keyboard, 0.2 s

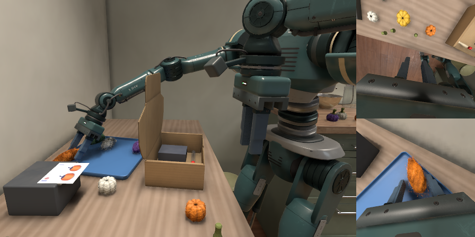R -347 312 675, -42 81 -41, -71 -1 70, 55. L 135 139 362, -1 100 1, -9 -1 100, 30. Base. Camera 337, 1 26 97, 100 -2 0

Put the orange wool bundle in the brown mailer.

R> f1 x40
